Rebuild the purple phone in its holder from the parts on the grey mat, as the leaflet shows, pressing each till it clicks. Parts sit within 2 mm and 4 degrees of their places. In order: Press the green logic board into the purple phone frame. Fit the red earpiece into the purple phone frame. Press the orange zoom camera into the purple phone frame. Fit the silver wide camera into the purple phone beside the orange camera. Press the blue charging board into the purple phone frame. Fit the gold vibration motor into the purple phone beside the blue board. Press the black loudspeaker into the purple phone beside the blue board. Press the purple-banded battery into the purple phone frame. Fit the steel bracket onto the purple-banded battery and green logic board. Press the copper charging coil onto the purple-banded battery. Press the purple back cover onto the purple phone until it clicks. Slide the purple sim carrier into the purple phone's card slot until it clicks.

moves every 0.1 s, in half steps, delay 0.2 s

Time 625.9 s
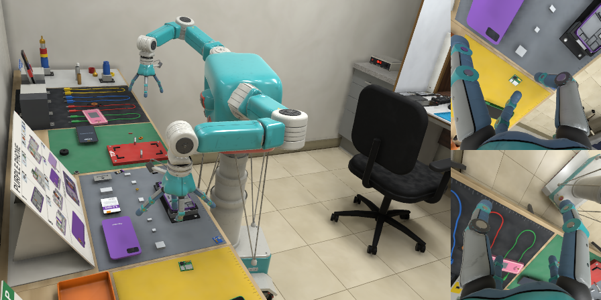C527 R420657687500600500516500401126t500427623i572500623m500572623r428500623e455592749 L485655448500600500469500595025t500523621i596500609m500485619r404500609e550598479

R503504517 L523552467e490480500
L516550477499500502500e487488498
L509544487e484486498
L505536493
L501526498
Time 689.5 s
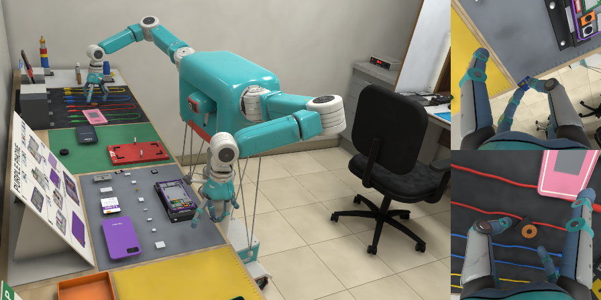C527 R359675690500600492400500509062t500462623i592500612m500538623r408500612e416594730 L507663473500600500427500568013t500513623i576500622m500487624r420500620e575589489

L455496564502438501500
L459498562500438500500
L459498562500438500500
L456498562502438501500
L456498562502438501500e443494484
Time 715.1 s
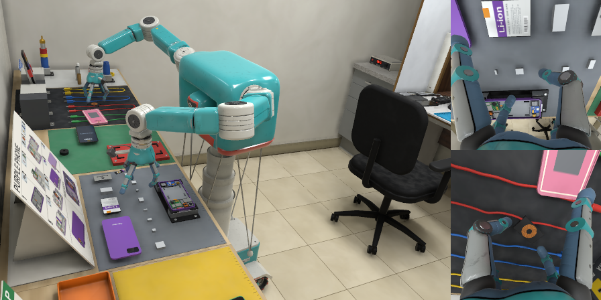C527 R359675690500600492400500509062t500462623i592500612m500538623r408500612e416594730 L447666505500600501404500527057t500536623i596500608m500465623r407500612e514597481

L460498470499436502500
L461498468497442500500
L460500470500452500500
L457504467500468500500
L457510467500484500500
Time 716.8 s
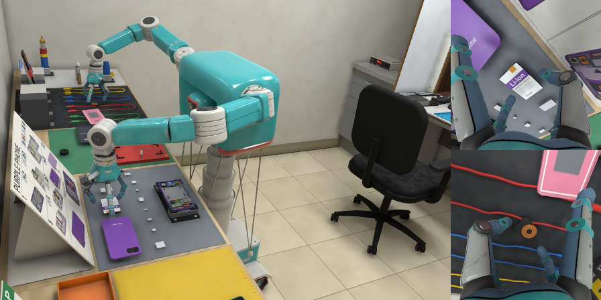C527 R359675690500600492400500509062t500462623i592500612m500538623r408500612e416594730 L427673489500600500409500458057t500536623i596500608m500465623r407500612e499605487

L511516505
L508514506
L505510503
hold
hold
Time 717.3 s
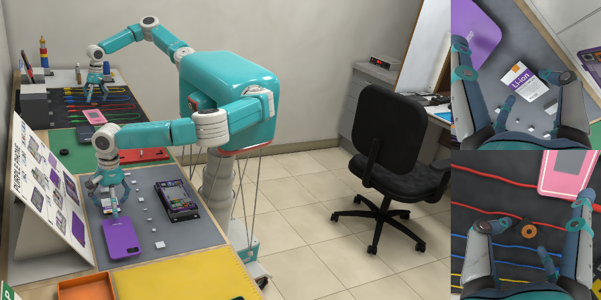C527 R359675690500600493400500509062t500462623i592500612m500538623r408500612e416594730 L429678491500600500409500459057t500536623i596500608m500465623r407500612e500606486

hold
Lt500495500m500505500
hold
Lt500495500m500505500
Lt500495500m500505500
Lt500495500m500505500
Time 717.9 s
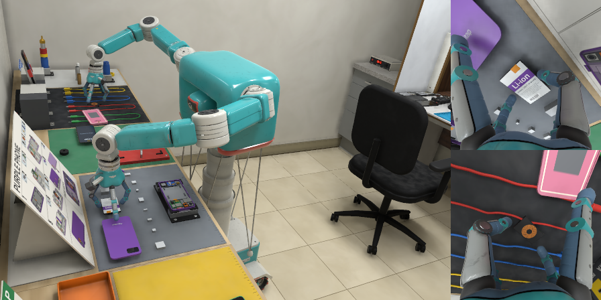C527 R359675690500600492400500509062t500462623i592500612m500538623r408500612e416594730 L429678491500600500409500459049t500531623i596500608m500469623r407500612e500606486

Lt500495500m500505500
Lt500498499m500503499
Lt500495498i498500502m500508497r498500498
Lt500493498i495500504m500510497r499500500
Lt500493498i495500504m500510497r501500501
Lt500493498i495500504m500510497r503500502
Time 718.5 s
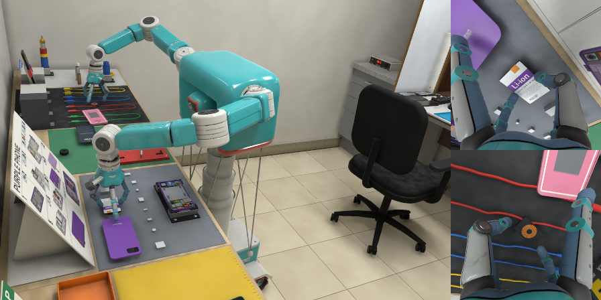C527 R359675690500600492400500509062t500462623i592500612m500538623r408500612e416594730 L429678491500600500409500459038t500525622i596500609m500474622r408500612e500606486

Lt500493497i495500504m500511496r504500503
Lt500492497i495500504m500512496r505500504
L502492501i494500504r506500504
L502480501i494500504
L508460503i494500504
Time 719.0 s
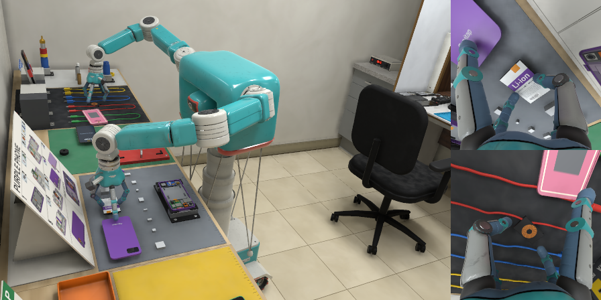C527 R359675690500600492400500509062t500462623i592500612m500538623r408500612e416594730 L429678491500600500409500459036t500524623i588500615m500475623r412500615e500606486

Re502500501 L523444509i494500503r503500502e523462492
L549444520r504500502
L580460532
L602478540i496500502m500512495
L608490542502498501500r503500501
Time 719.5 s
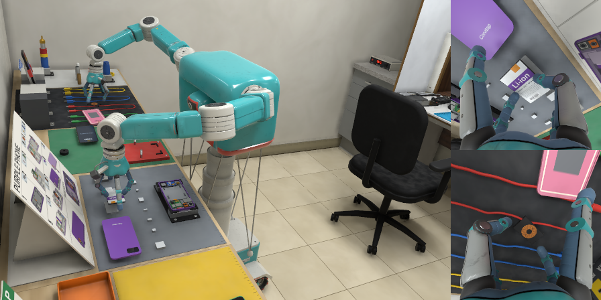C527 R359675690500600492400500509062t500462623i592500612m500538623r408500612e416594730 L437667494500600499409500459036t500524623i579500620m500475623r419500620e510597483

L603496541
L593498539r503500501
L582498533
L571500531e547488499
L559504524
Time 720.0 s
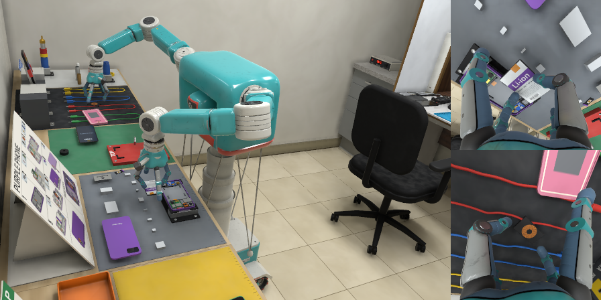C527 R359675690500600492400500509062t500462623i592500612m500538623r408500612e416594730 L463666504499600500409499458036t500524623i576500622m500475623r423500621e531594478

L546506518
L532510513
L517512507
L508510503
hold
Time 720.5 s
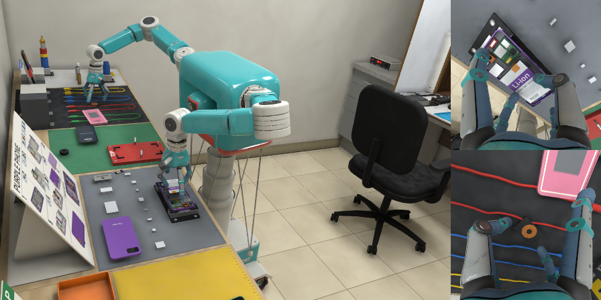C527 R359675690500600492400500509062t500462623i592500612m500538623r408500612e416594730 L476668509500600500409500458036t500524623i576500622m500475623r424500621e538593478

hold
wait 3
L500500500
L500502500
L500506500
L500506500500498500500
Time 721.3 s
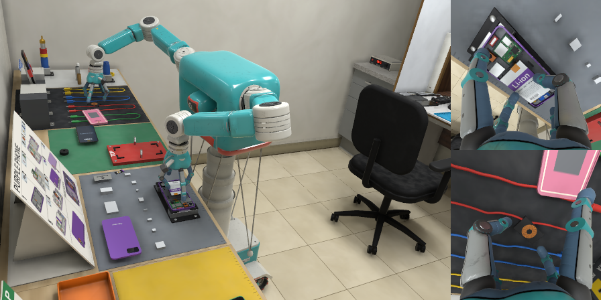C527 R359675690500600492400500509062t500462623i592500612m500538623r408500612e416594730 L476670509500600500409500458036t500524623i576500622m500475623r424500621e538593478

L500506500
L500508500
L502510501
L502508501
L502508501
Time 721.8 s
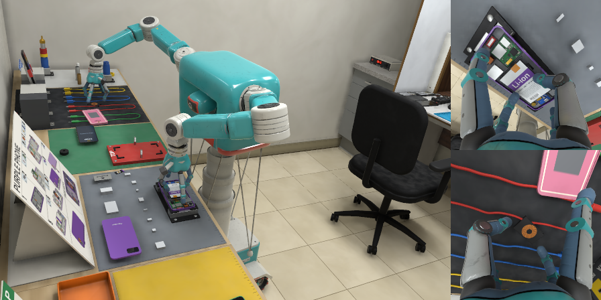C527 R359675690500600492400500509062t500462623i592500612m500538623r408500612e416594730 L476672509500600500409500458036t500524623i576500622m500475623r424500621e537595478

L500508500
L500512500
L500516500
L503520500
L503524500
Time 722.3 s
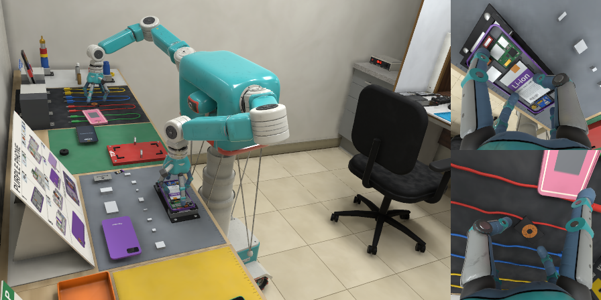C527 R359675690500600492400500509062t500462623i592500612m500538623r408500612e416594730 L476674509500600500409499458036t500524622i576500622m500474622r424500621e537595478

L503526500
L501498498
L501498498501500498500
L500500500
hold
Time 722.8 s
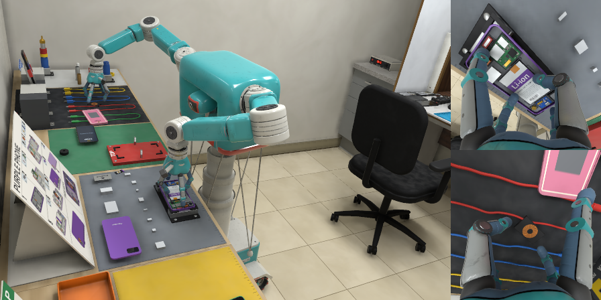C527 R359675690500600493400500509062t500462623i592500612m500538623r408500612e416594730 L476674509500600500409500458036t500523622i576500622m500474622r424500621e537596478

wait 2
L502500501t500494497i501500500m500512496
L502498501t500501500i508500496m500504499r493500496
Lt500510501i515500491m500493501r486500492
L502494501t500514501i514500491m500488501r483500490
L500484500t500515501i510500493m500486501r486500490
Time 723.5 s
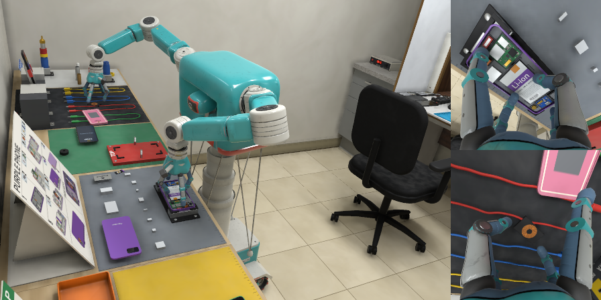C527 R359675690500600492400500509062t500462623i592500612m500538623r408500612e416594730 L476674509500600500409500458037t500524622i580500620m500474622r421500620e537596478

L496470502t500507500i508500493m500492500
L477454508
L451446514
L418458523
L390478530
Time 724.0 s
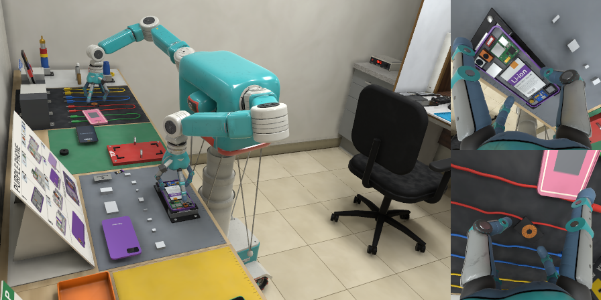C527 R359675690500600492400500509062t500462623i592500612m500538623r408500612e416594730 L473667510500600500409500458063t500539623i595500610m500462623r405500609e533593478

L377492536e373506530
L374496536
L374496536
L380498535
L386500532
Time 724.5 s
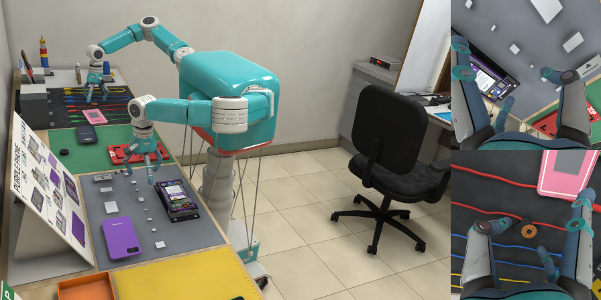C527 R359675690500600492400500509062t500462623i592500612m500538623r408500612e416594730 L442663519501600500409501458064t500539623i596500608m500462623r404500608e502595487

L399502529
L414512525
L430522519
L456534510
L477538505
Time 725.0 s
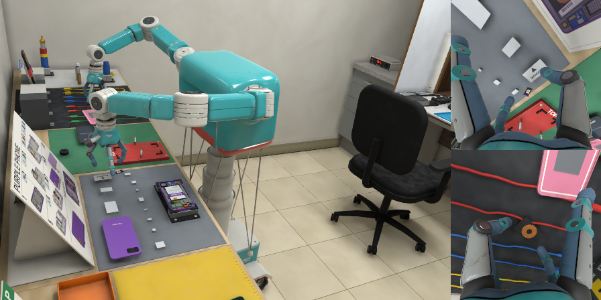C527 R359675690500600493400500509062t500462623i592500612m500538623r408500612e416594730 L414665526501600500409501458064t500539623i596500608m500462623r404500608e480601502

L492532501
L499520502
L502510501
hold
hold
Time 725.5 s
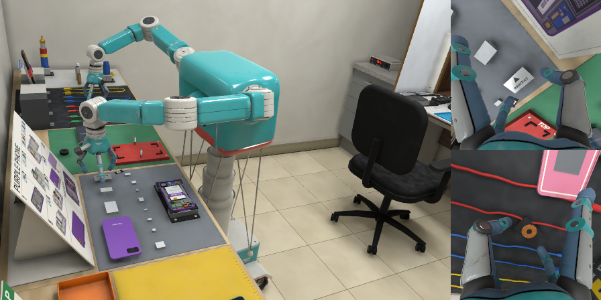C527 R359675690500600492400500509062t500462623i592500612m500538623r408500612e416594730 L409673528500600500409500458064t500539623i596500608m500462623r404500608e477606505

hold
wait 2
L506500502
L512506504
L517512504
L515514506
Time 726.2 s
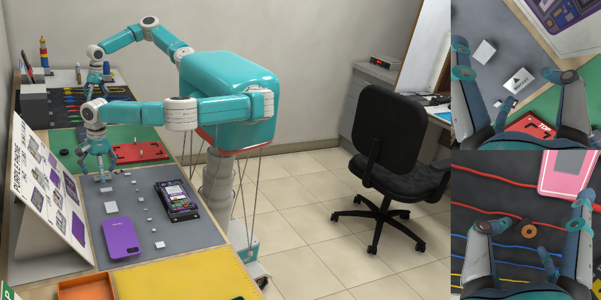C527 R359675690500600492400500509062t500462623i592500612m500538623r408500612e416594730 L410674528500600500409500458064t500539623i596500608m500462623r404500608e478606505

L509512504
L504510501
hold
L502500501
hold
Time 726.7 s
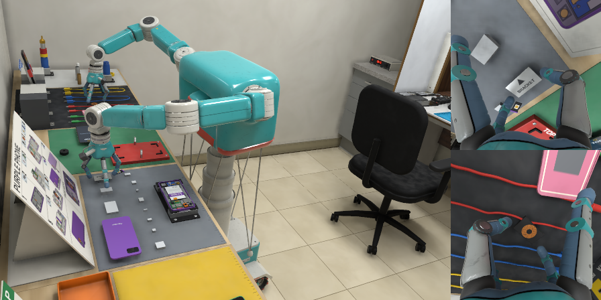C527 R359675690500600493400500509062t500462623i592500612m500538623r408500612e416594730 L412678528500600500409500458064t500539623i596500608m500462623r404500608e479608503

hold
Lt500496500m500504500
Lt500495500m500505500
Lt500495500
Lt500495500m500505500
Lt500495500m500505500
Lt500495500
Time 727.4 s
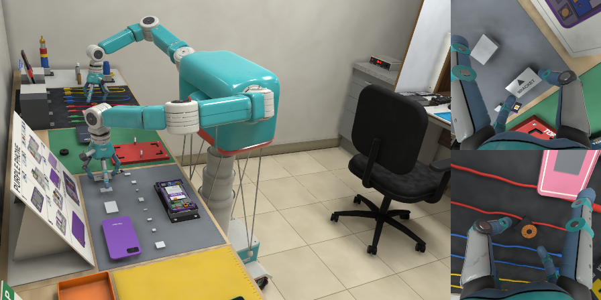C527 R359675690500600492400500509062t500462623i592500612m500538623r408500612e416594730 L412678529500600500409500458054t500534623i596500608m500466623r404500608e479608503

Lt500499500m500501500
Lt500496498i500500501m500506498r501500501
Lt500495498i498500502m500509497r502500502
Lt500494498i496500504m500509498r503500503
Lt500495499i495500504m500507498r505500504
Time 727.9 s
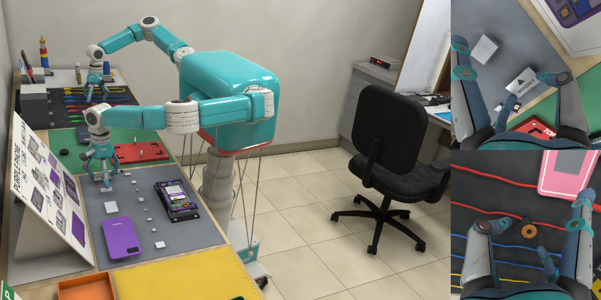C527 R359675690500600492400500509062t500462623i592500612m500538623r408500612e416594730 L412678529500600500409500458043t500528622i596500609m500472622r405500609e479608503

Lt500494499i495500504m500508498r505500504
Lt500493498i495500504m500510497r505500504
L502496501i495500504m500511497r505500504
L502486501i494500504r506500504
L503470500i494500504r506500504
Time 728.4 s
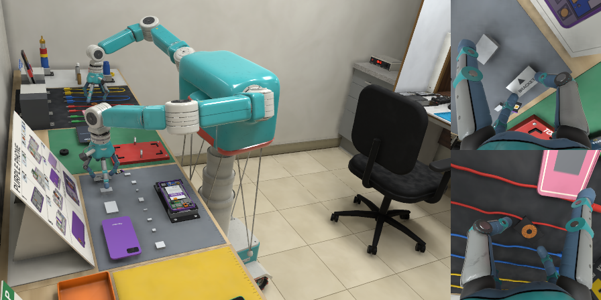C527 R359675690500600492400500509062t500462623i592500612m500538623r408500612e416594730 L412678529500600500409500458042t500528622i589500615m500472622r411500614e479607503

L510448497r506500504
L523434492i495500503r506500503
L553438481
L584452468
L605472459i498500501r504500502e591466434
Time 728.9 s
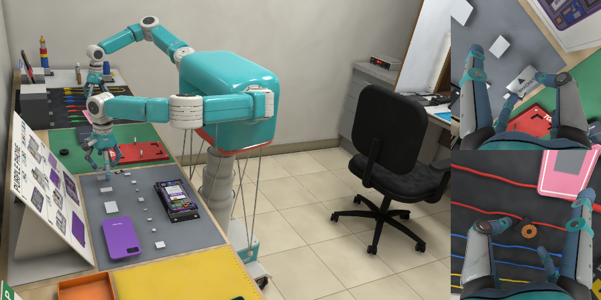C527 R359675690500600492400500509062t500462623i592500612m500538623r408500612e416594730 L418665526500600500409500458042t500528622i581500619m500472622r420500620e484600498

L613488455e597474439
L614498456e602484445
L614500456e607488453
L612498456i498500501
L609496457
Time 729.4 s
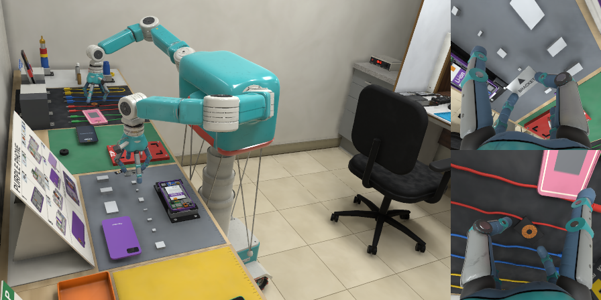C527 R359675690500600493400500509062t500462623i592500612m500538623r408500612e416594730 L447662515500600500409499458042t500528622i580500620m500472622r424500622e511593483

L600498463
L587500466
L574506471
L563510476
L547518482
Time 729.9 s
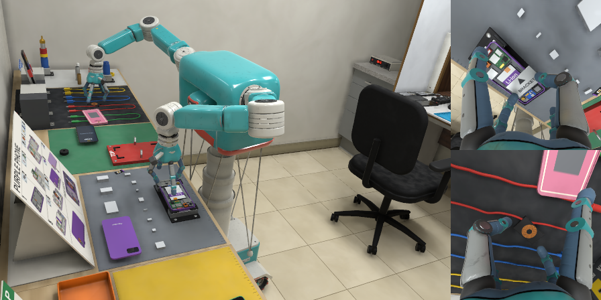C527 R359675690500600492400500509062t500462623i592500612m500538623r408500612e416594730 L473663505500600500409499458042t500528622i578500621m500472622r424500622e538592478

L531524488
L515522493
L506516499
L502508501500502500500
hold
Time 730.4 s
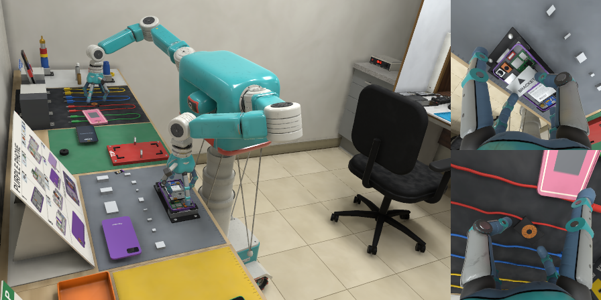C527 R359675690500600492400500509062t500462623i592500612m500538623r408500612e416594730 L480668502500600500409500458042t500528622i578500621m500472622r424500622e546593478

L500498500
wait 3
L502500501
L502504501
L500506500500502500500
L500506500500504500500
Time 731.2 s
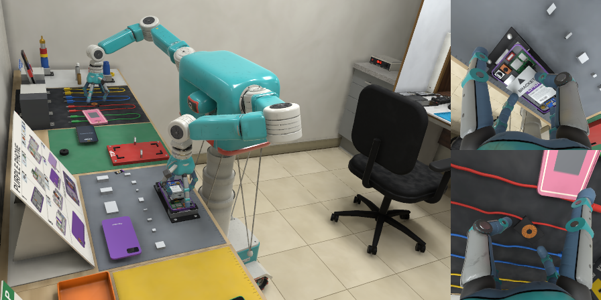C527 R359675690500600492400500509062t500462623i592500612m500538623r408500612e416594730 L480669502500600500409500459042t500528622i578500621m500472622r424500622e545594478

L501506498
L501508498
L500508500
L502510501
L502510501
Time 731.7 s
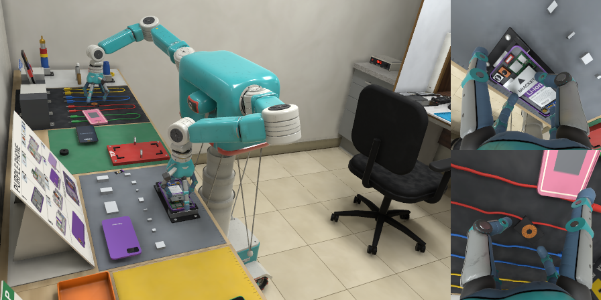C527 R359675690500600492400500509062t500462623i592500612m500538623r408500612e416594730 L480672501500600500408500460042t500528622i578500621m500472622r424500622e545595478

L502508501
L500512500
L500516500
L502520501
L500524500
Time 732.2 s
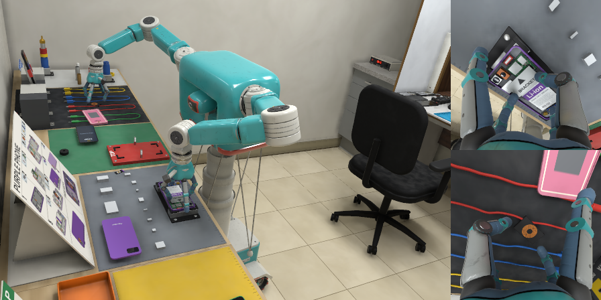C527 R359675690500600492400500509062t500462623i592500612m500538623r408500612e416594730 L480674501500600500408500460042t500527622i578500621m500472622r424500622e544596478

L502528501
L500498500t500497500i501500499m500507500r498500499
Li502500498r496500498
hold
Lt500496499m500510498
Lt500494498i501500500m500511497r499500500
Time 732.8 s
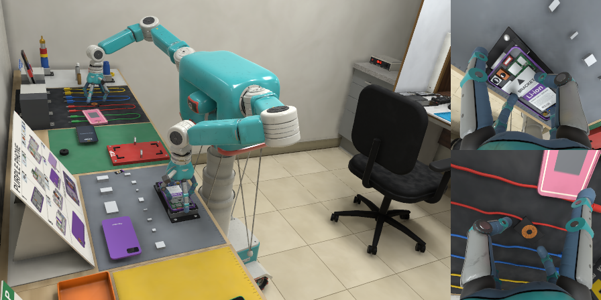C527 R359675690500600493400500509062t500462623i592500612m500538623r408500612e416594730 L480673501500600500408500460042t500527622i579500620m500471622r422500621e544596478

L500502500i498500501r501500501
R500500500 L502502501i497500502m500512496r503500501
R499504502503502500500 Li496500502r502500501
R497508500
R497508500504502501500 Lr502500501
R498506503504502501500
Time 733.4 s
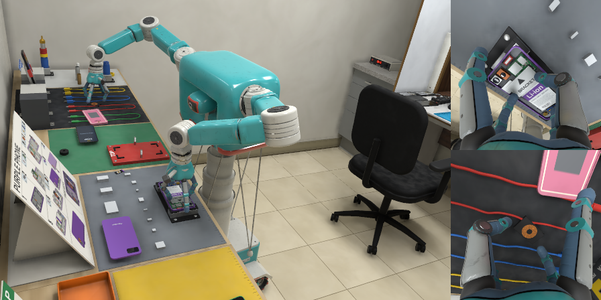C527 R359676690500600494401500510062t500462623i592500612m500538623r408500612e415594730 L480673501500600500408500460042t500527622i577500621m500472622r422500621e544596478

R498506503506502499500
R498508503
R497508500503500500500
R499508502504502501500
R499506502504502501500
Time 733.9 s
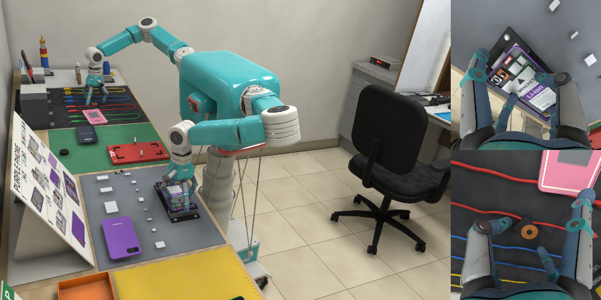C527 R358679691500600497401500511062t500462623i592500612m500538623r408500612e413596728 L480673501500600500408500460042t500527622i576500622m500472622r424500622e544596478

R498506503
R498506503501500498500
R498506503
R496504502
R496504502
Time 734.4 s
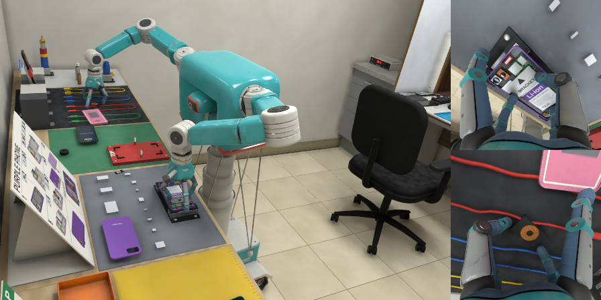C527 R357681691500600500401500512062t500462623i592500612m500538623r408500612e412597728 L480673501500600500408500460042t500527622i576500622m500472622r424500622e544596478

R503498500 L500498500
R503498500m500502501
hold
R500498500
hold
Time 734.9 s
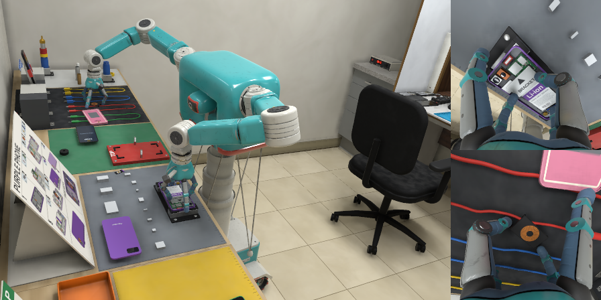C527 R357681691500600500401500512063t500462623i592500612m500538623r408500612e412597728 L480673501500600500408500460042t500527622i576500622m500472622r424500622e544596478

Rm500502500
R500498500
R500496500
R500494500
hold
Rm500499500
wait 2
Rt500505500m500495500
hold
Rt500505500m500495500
Rt500505500m500495500
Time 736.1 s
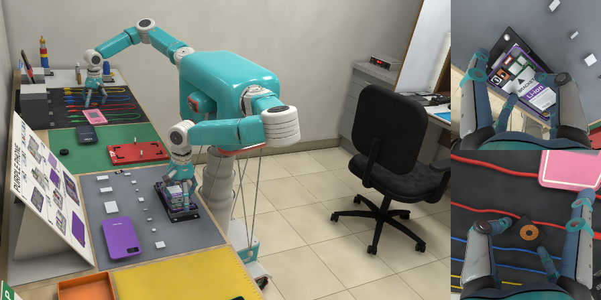C527 R357681691500600500401500512059t500464623i592500612m500536623r408500612e412597728 L480673501500600500408500460042t500527622i576500622m500472622r424500622e544596478

Rt500505500m500495500
Rt500501500m500498500
Rt500503499m500495499
Rt500506498i502500498m500491497r498500498
Ri501500500r499500500
Rt500507498i499500500m500491498r501500501
Ri499500501m500492498r501500501
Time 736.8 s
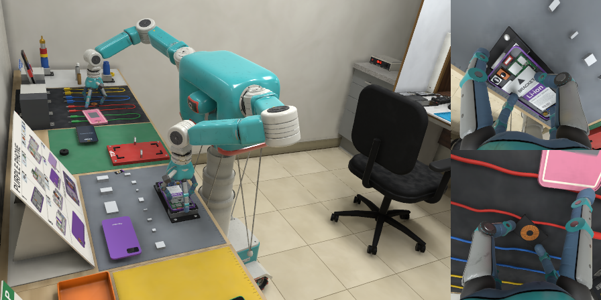C527 R357680691500600500401500512045t500471623i591500613m500529622r409500613e412597728 L480673501500600500408500460042t500527622i576500622m500472622r424500622e544596478

Rt500505499i496500503m500492498r503500502
Rt500506498i494500504m500491497r503500503
R502496501t500507498m500489497r504500503 Lm500511497
R502484501i495500503r504500503 L500496500t500498499i506500497m500505498r493500496
R501464498i494500503 Lt500505500i512500493m500497500r487500493
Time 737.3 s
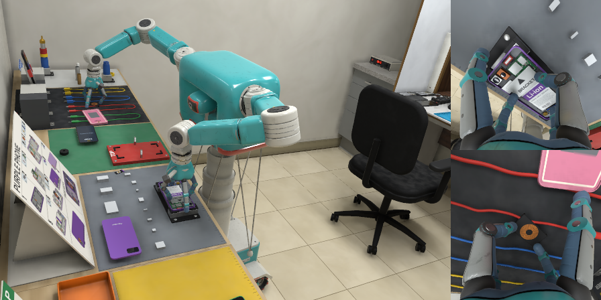C527 R357680691500600500401500512042t500472622i586500617m500528622r411500615e412597728 L480673501500600500408500460042t500527622i576500622m500472622r424500622e544596478

R502440497 L502494501t500508501i518500488m500493501r481500488
R510426490500498500500i494500503 L502492501t500508501i513500491m500492501r485500489
R525422464500490500500i495500503 L502488501i510500493m500494501
R539430437500484500500 L502480501m500498500r497500497
R549456417502480501500 L502468501r497500497
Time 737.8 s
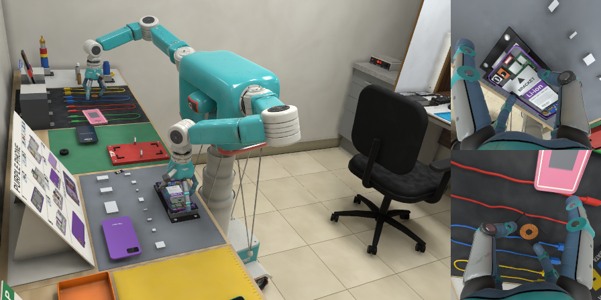C527 R359665688500600500400500509042t500472622i578500621m500527622r415500617e415592729 L480672501500600500408500460057t500535623i594500610m500465623r406500611e545595478

R555482404502476501500 L500458500r497500497
R558494401500472500500 L500458500r498500498
R559498402498472499500 L500464500
R559498402500472500500e458506456 L502480501
R560498401500472500500 Lr498500498
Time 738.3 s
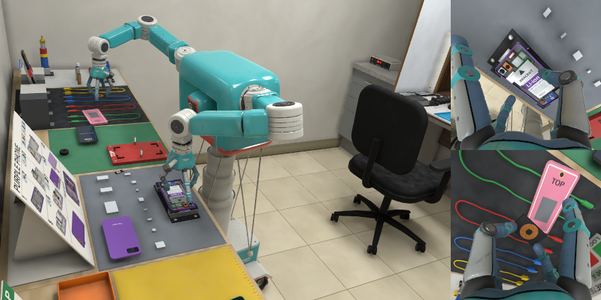C527 R374660663500600500401500486042t500472622i576500622m500527622r415500617e410593724 L480663501500600500408500460057t500535623i596500608m500465623r407500611e547592479

R559498399500472500500
R558498401500474500500 Lr498500498
R559498402498478499500 Lr496500496
R557498406498484499500
R552498412500490500500
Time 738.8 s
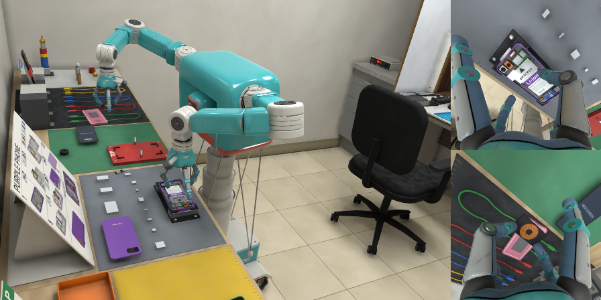C527 R390660636500600500407500463042t500472622i576500622m500527622r415500617e397596707 L480662501500600500408500460057t500535623i596500608m500465623r408500613e547592479

R547498420e470502415
R542498430e478500421
R536498442
R530498455
R524496463
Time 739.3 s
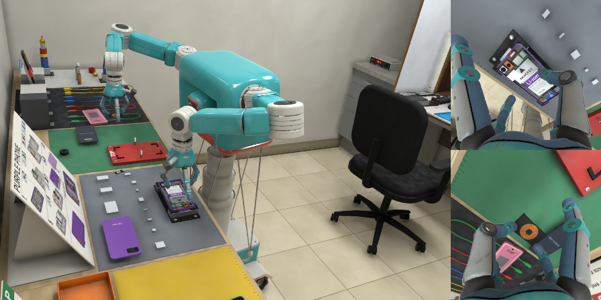C527 R402660615500600501409500459042t500472622i576500622m500527622r415500617e389598685 L480662501500600500408500460057t500535623i596500608m500465623r408500612e547592479

R517496473
R510498485
R503498495
hold
hold
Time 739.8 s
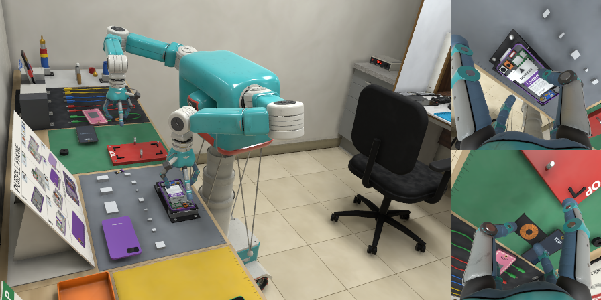C527 R405660609500600500409500459042t500472622i576500622m500527622r415500617e388599678 L480662501500600500408500460057t500535623i596500608m500465623r408500612e547592479

hold
B500500502
B500500508
B499500516
B498500524
R504496501 L504496501 B498501531
